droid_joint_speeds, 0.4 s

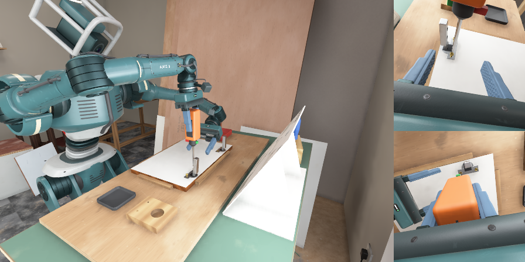R joints 107 -7 -90 73 100 -92 81, 437 120 214, 13 0 -99, -1 -100 0, 42. L joints 55 67 -66 103 134 -58 102, 425 177 102, 0 -87 -49, -100 0 -1, 74. Torso joints 357. Base. Camera 805 -474 430, -48 82 -32, 86 51 -1

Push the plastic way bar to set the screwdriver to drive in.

[-0.05, -0.01, -0.06, 0.02, -0.03, 0.07, 0.02, 0.71, 0.00, -0.01, 0.00, -0.01, 0.00, -0.01, 0.00, 0.32, -0.001, 0.000, 0.000, 0.000]
